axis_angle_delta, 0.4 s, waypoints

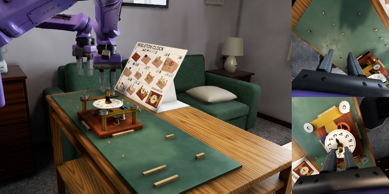R 461 -18 940, 0 0 -100, -97 26 0, 24. L 468 242 947, 0 0 -100, 58 -82 0, 40. Base. Camera 109 -820 1179, 52 80 -30, 84 -54 3

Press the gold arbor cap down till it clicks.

right position: 0.0 0.0 -1.4; rotation: -0.03 0.01 1.00 0.5
left position: 0.0 0.0 0.0; rotation: 0.57 0.22 -0.79 0.6
base: 0.0 0.0 0.0
